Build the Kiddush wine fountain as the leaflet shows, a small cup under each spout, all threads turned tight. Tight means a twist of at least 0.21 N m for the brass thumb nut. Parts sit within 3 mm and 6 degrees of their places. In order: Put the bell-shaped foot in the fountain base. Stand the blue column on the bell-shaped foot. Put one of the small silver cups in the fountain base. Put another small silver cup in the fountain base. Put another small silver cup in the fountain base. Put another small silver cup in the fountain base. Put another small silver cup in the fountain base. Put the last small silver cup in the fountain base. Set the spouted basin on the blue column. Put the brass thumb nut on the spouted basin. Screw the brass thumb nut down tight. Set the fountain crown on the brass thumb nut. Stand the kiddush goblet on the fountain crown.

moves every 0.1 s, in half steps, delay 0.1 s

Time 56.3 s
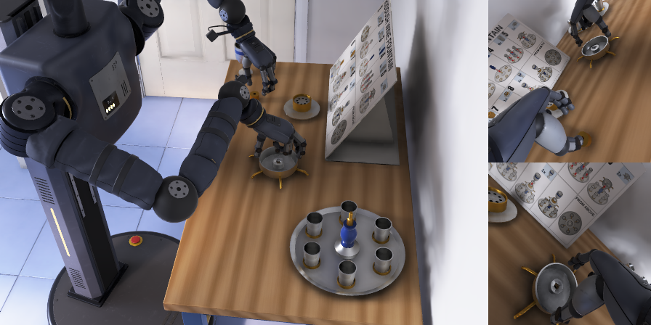C542 R513759538499600501600500503090t515494625i523599626m506599626r490540566l478539559e458721462 L502756607499600498427501568048t515485625i524422626m507422626r490460566l479461560e434666669

R503504507 L491524516503504500500
L498508506
R498500499
hold
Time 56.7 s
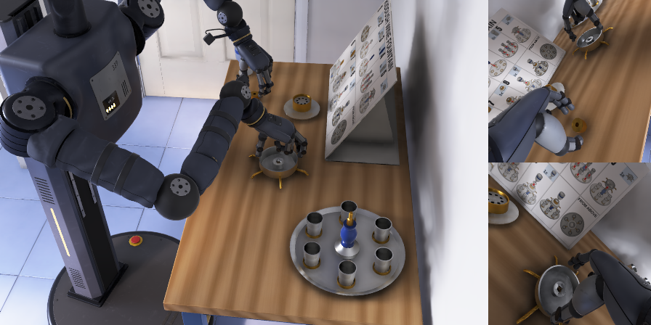C542 R514760540500600501600500503090t515494625i523599626m506599626r490540566l478539559e459721463 L499762612500600500429500570048t515485625i524422626m507422626r490460566l479461560e434665669

hold
hold
R500502500497498500500t500494498i500507498m501507499
R501506498
R500508500498500499500t500495499
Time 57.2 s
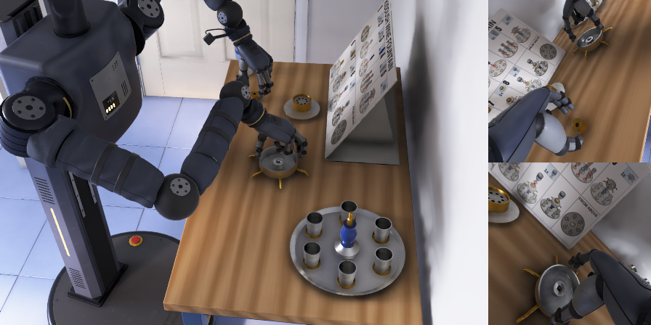C542 R514761540500600500600500504096t515491624i523603625m506603625r490540566l478539559e459721464 L499762612500600500429500570048t515485625i524422626m507422626r490460566l479461560e434665669

R500512500m500502500
R500514500
R500518500
R500518500
